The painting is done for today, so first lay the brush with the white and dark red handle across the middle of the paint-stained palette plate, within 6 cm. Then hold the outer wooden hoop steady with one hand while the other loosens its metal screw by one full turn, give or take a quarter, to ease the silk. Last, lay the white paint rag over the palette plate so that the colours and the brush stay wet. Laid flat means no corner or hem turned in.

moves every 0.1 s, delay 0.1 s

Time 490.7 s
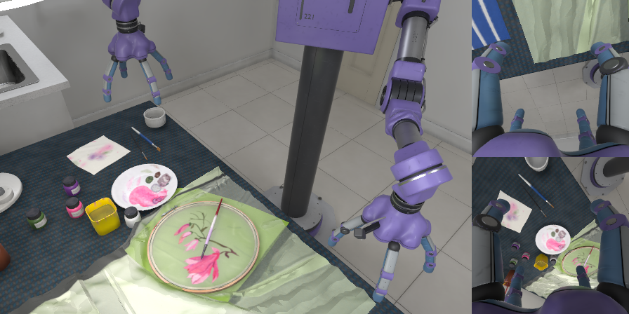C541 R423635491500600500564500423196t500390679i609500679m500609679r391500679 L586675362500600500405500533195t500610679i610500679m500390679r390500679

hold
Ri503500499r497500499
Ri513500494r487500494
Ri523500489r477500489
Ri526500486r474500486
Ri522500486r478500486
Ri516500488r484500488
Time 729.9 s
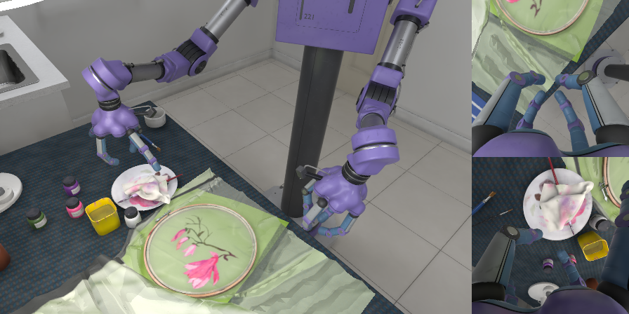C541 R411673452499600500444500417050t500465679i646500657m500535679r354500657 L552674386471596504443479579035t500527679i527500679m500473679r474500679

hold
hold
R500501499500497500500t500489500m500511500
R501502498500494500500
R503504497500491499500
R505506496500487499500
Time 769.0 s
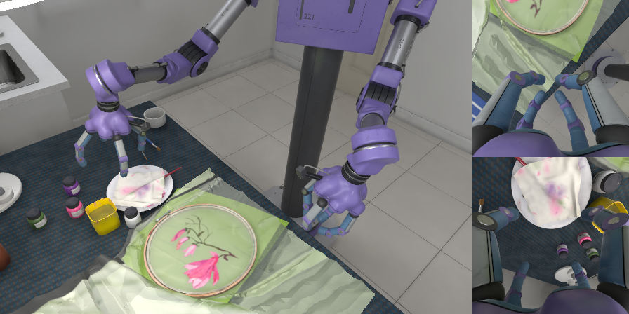C541 R403674450481598502419485444161t500410679i589500679m500590679r411500679 L552674386471596504443479579035t500527679i527500679m500473679r474500679

R488515488501495514500t500499500i497500500m500498500r502500500
R491515491501497511500t500509500i493500500m500492500r507500500
R494514494500498508500t500503499i506500499m500505499r494500499
R497514496
R498515497i506500500r494500500
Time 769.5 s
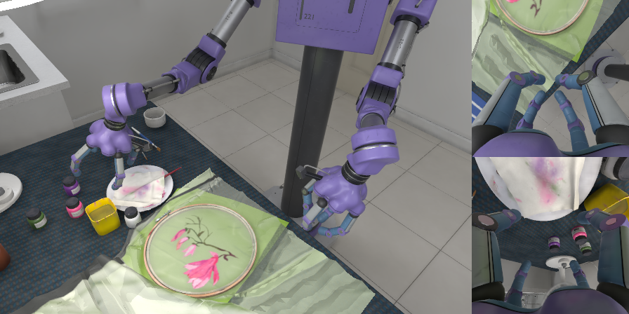C541 R396682445460592502427470438149t500414679i582500679m500582679r418500679 L552674386471596504443479579035t500527679i527500679m500473679r474500679

R499515498500500501500
R500515498
R500514499
R500513498
R500508499
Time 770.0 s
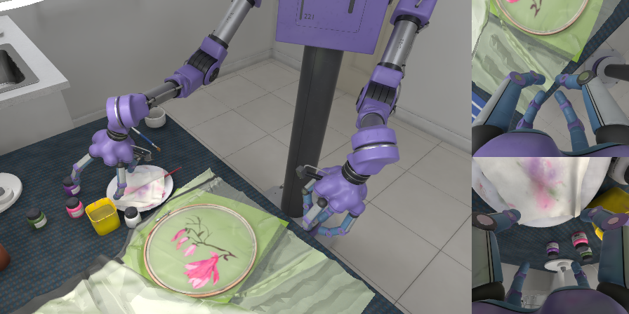C541 R396689444459591502428469438156t500412679i588500679m500587679r412500679 L552674386471596504443479579035t500527679i527500679m500473679r474500679

hold
hold
R499504503t500501500i499500500m500499500r501500500
R499509505499500500500
R500512504
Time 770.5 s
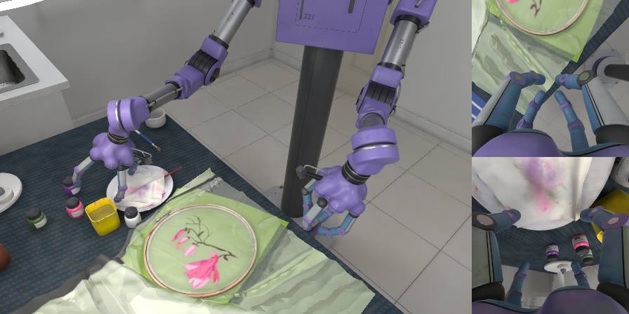C541 R396692444459591502428469438155t500413679i588500679m500587679r412500679 L552674386471596504443479579035t500527679i527500679m500473679r474500679

R500510501t500499500i501500500m500501500r499500500
R500509500
R500507500t500497500i503500500m500503500r498500500
R501505500i502500500r498500500
R500503500t500496500i504500500m500504500r496500500
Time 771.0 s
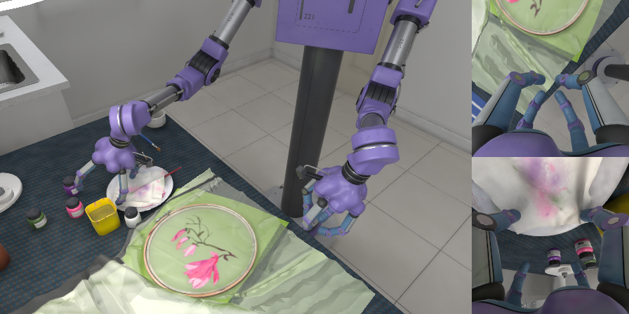C541 R395697445459591501428468438156t500412679i588500679m500588679r412500679 L552674386471596504443479579035t500527679i527500679m500473679r474500679

R499502501i505500500r497500500
R499502502t500495500i508500500m500504500r496500500
R499502502t500495500i509500500
R498502502501499500500t500494500i511500499m500504500r496500500
Rt500495500i511500499
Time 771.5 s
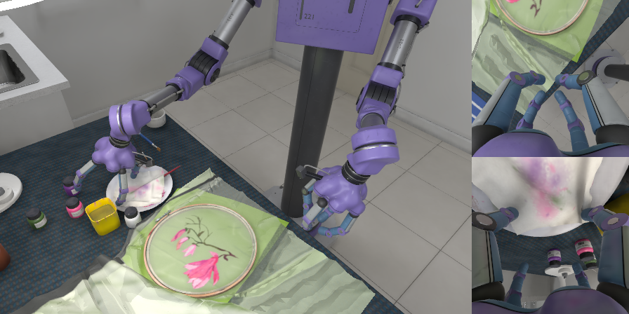C541 R395697445459591501428468438166t500407679i590500679m500593679r407500679 L552674386471596504443479579035t500527679i527500679m500473679r474500679

R499502501t500494499i512500498m500504500r496500499
R499502501501500501500i512500498
R499502501t500494499i513500498m500504500r496500500
R499502502i512500498
R499502502t500494499i513500498m500504500r496500500
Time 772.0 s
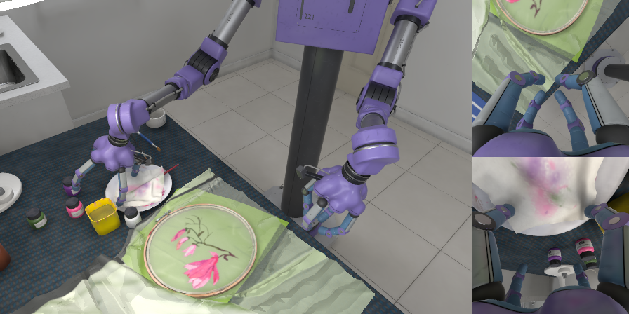C541 R394697446459591500429469437178t500400678i598500679m500597679r402500678 L552674386471596504443479579035t500527679i527500679m500473679r474500679

R498502501501500501500
Rt500495500i511499498m500503500r497500500
R499498500t500496500m500502500
R500493500t500496500i509500498m500503500r497500500
R500485500t500500501i504500498
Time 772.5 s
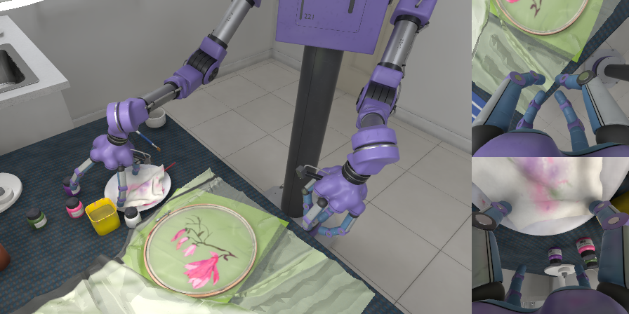C541 R394696447460591500429469437190t500393678i609499678m500602679r397500679 L552674386471596504443479579035t500527679i527500679m500473679r474500679

R500478500t500503501i495500501
R500475500501500500500i492501502
R501475500
R503474501500501498500t500501500i496500501
R506473504500502494500
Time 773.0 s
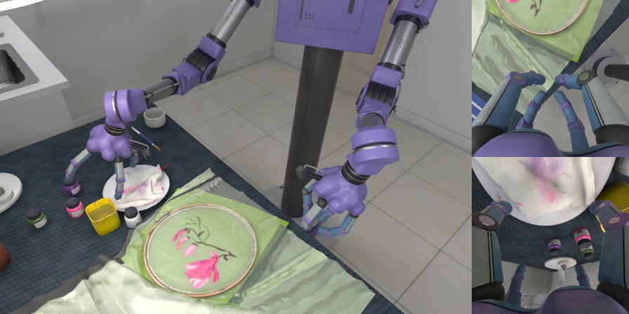C541 R394685447459591501429469436190t500395679i607500678m500605679r396500679 L552674386471596504443479579035t500527679i527500679m500473679r474500679

R510475507500504490500i499500500
R514480510499505486500
R517484512499506483500
R517485513499506483500
R516486511499505484500
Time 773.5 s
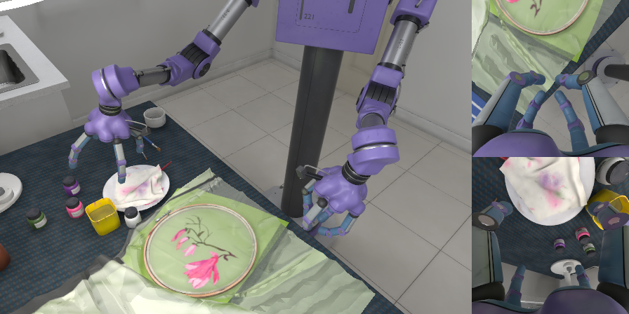C541 R401674451477597501420482442190t500395679i605500679m500605679r396500679 L552674386471596504443479579035t500527679i527500679m500473679r474500679

R514489510499504486500
R510492508499504489500
R507495505500503492500
hold
hold
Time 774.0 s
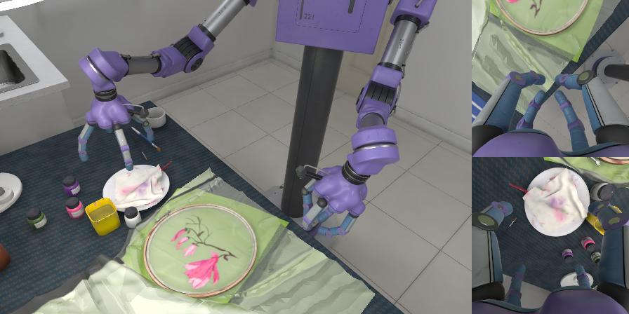C541 R408668455498600500414498448190t500395679i605500679m500605679r396500679 L552674386471596504443479579035t500527679i527500679m500473679r474500679

R500500501
hold
R501501500t500506500i494500500m500494500r507500500
R505505500502502498500t500512500i488500500m500488500r513500500
R511511501504505497500t500511500i488500500m500488500r512500500
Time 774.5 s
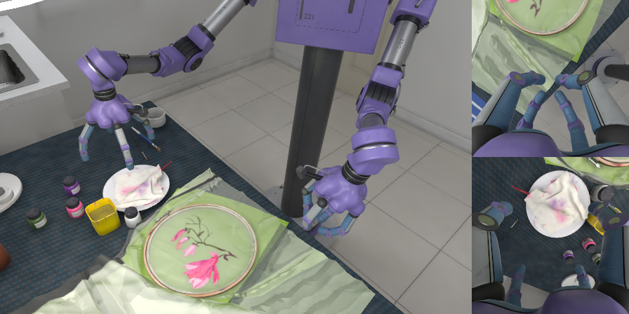C541 R408668455499600500414499449187t500397679i603500679m500603679r397500679 L552674386471596504443479579035t500527679i527500679m500473679r474500679

R519517502506508495500t500508500i495500500m500495500r505500500
R525522503508510494500t500499500i499500500m500499500r502500500
R527525503510511494500t500498501i493500501m500493501r508500501
R528527503511511493500t500499500i498500500m500498500r501500500
R525525503509510494500i497500500m500497500r503500500
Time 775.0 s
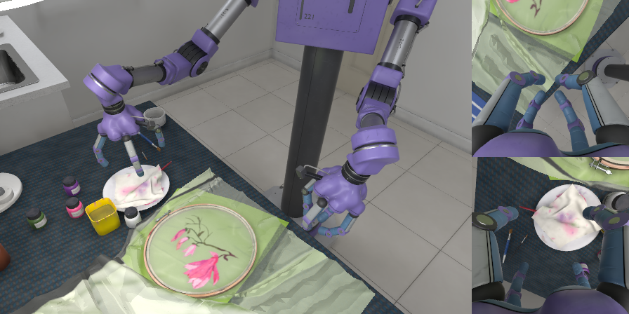C541 R419678457509599512408513463167t500406679i592500679m500592679r409500679 L552674386471596504443479579035t500527679i527500679m500473679r474500679

R520523503507507495500t500508501i491500501m500491501r508500501
R514522502504504497500t500502500i501500500m500501500r498500500
R510521501502502498500
R506519501t500498499
R504516501
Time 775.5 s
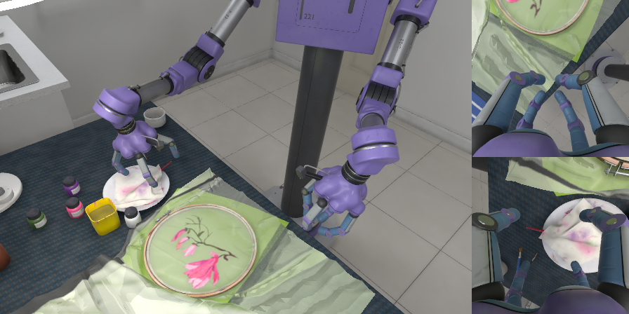C541 R429690458519596521406524476159t500410680i588500680m500588680r412500679 L552674386471596504443479579035t500527679i527500679m500473679r474500679

R503510500
hold
R500500500
hold
hold
R500505500
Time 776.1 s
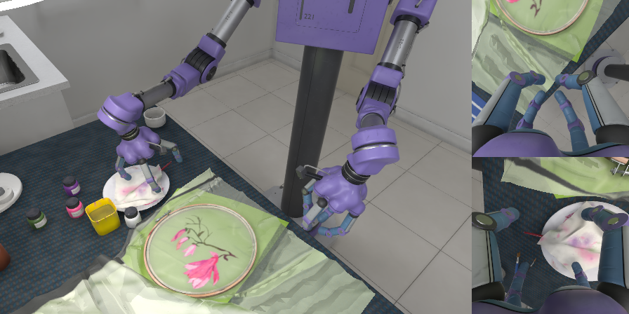C541 R430695458519596521406524476162t500409679i590500679m500590679r409500679 L552674386471596504443479579035t500527679i527500679m500473679r474500679

R500510500t500499500i502500500m500502500r498500500
R501511500
R501509501499501500500t500497500i503500500m500503500r497500500
R501506501t500498500
R501504501500500500500t500497500i503500500m500503500r497500500
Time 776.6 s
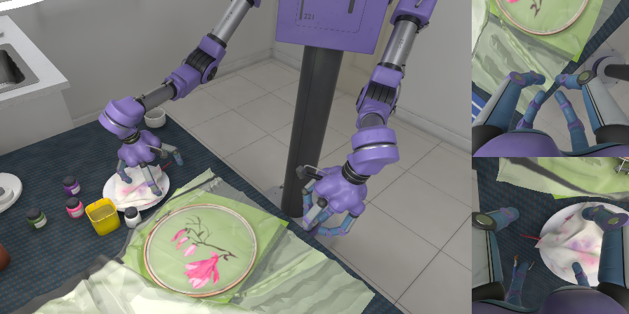C541 R431699458519596521406524476165t500408679i592500679m500592679r408500679 L552674386471596504443479579035t500527679i527500679m500473679r474500679

R502502500501500501500
R503501500t500496500i506500500m500505500r496500500
R503501500501501500500i507500499m501505499
R503501500501501499500t500496500i510499499m501507499r496500500
R503501500500501499500i510499499m501506499
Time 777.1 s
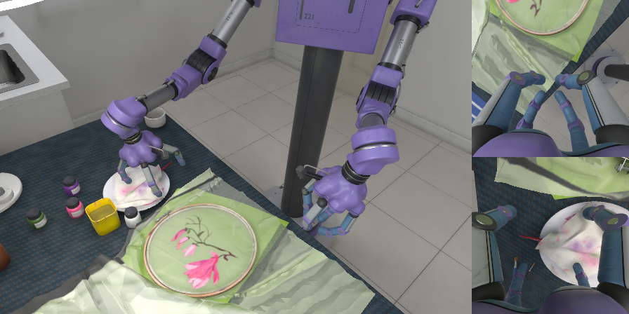C541 R431699459518596520405523477174t500403679i594501680m500596679r403500679 L552674386471596504443479579035t500527679i527500679m500473679r474500679

R503501500t500497500i511499498m500507499r496500500
R503500500501501499500t500498500i509499498m500503500
R503500499t500496500i509499498m500503500r496500500
R503500499
R503500500500501499500t500497500i506499499m499502500r497500500
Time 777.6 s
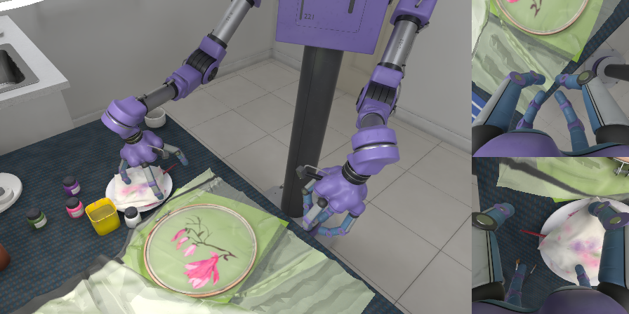C541 R433699458520596519405524479186t500398679i605500678m501603678r398500679 L552674386471596504443479579035t500527679i527500679m500473679r474500679

R502499500499501498500t500498500
R501497501499500498500t500497500i504499500m499503501r497500500
R501493501499499498500t500498500i499500501
R501489501t500498500m500502500r497500500
R501483500i497501501
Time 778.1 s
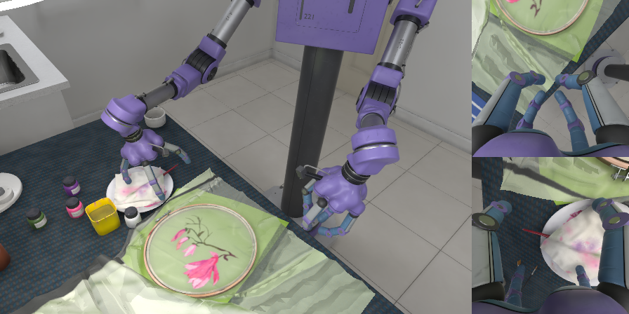C541 R434697459522596518406526479195t500393679i612499677m500608679r393500679 L552674386471596504443479579035t500527679i527500679m500473679r474500679

R501478500501500501500t500499500i498501501
R497478500499499502500
R493481499497498503500
R488479499496497505500
R485474498494496507500
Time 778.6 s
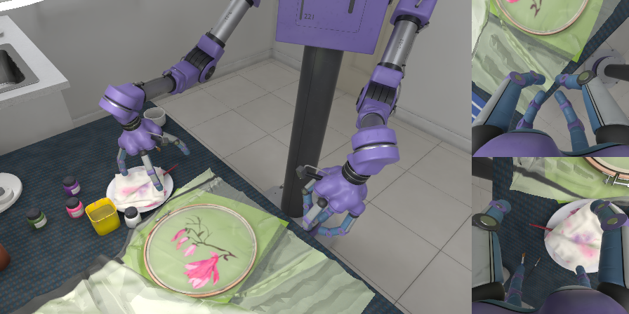C541 R433687459519597516405523477196t500392679i608500679m500608679r391500679 L552674386471596504443479579035t500527679i527500679m500473679r474500679

R483470498493496507500
R482470499493496507500
R483471498494495507500
R485474498494496507500
R488480499495497505500
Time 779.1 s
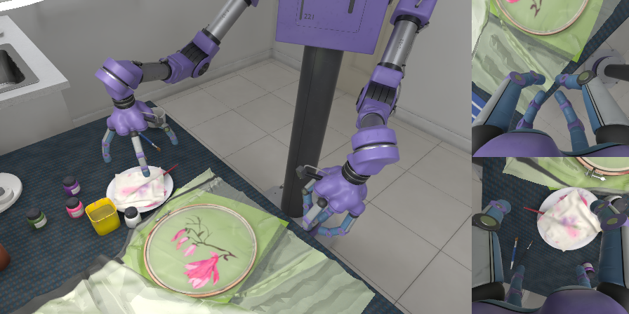C541 R424672457506600505406507468196t500392679i608500679m500608679r391500679 L552674386471596504443479579035t500527679i527500679m500473679r474500679

R492487500497498503500
R496493500499499502500
R499498499
hold
hold
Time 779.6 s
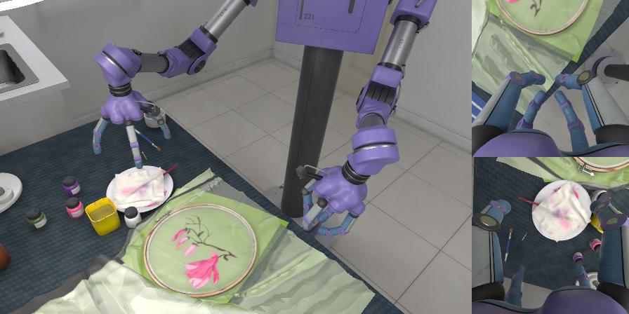C541 R420666457499600500407500464196t500392679i608500679m500608679r391500679 L552674386471596504443479579035t500527679i527500679m500473679r474500679

hold
hold
hold
hold
hold
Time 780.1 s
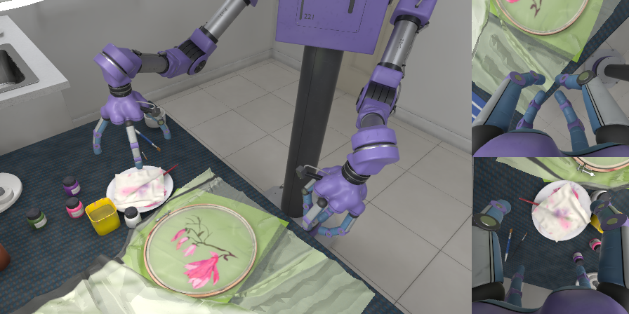C541 R420666457499600501407500464196t500392679i608500679m500608679r391500679 L552674386471596504443479579035t500527679i527500679m500473679r474500679

hold
hold
hold
hold
hold
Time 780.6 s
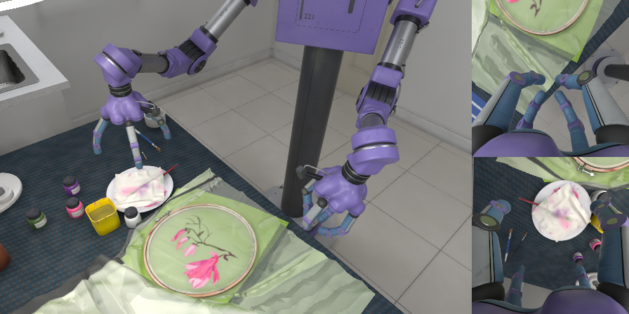C541 R420666457499600501407500464196t500392679i608500679m500608679r391500679 L552674386471596504443479579035t500527679i527500679m500473679r474500679

done
